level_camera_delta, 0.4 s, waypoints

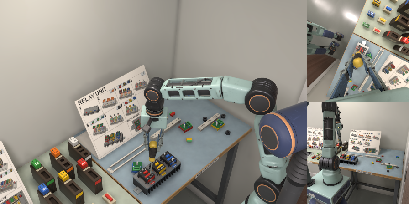R 39 1110 1025, 1 100 0, -100 1 8, 31. Base. Camera 1382, 2 65 76, 100 -4 0

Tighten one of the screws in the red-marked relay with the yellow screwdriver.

R500503496500598500491
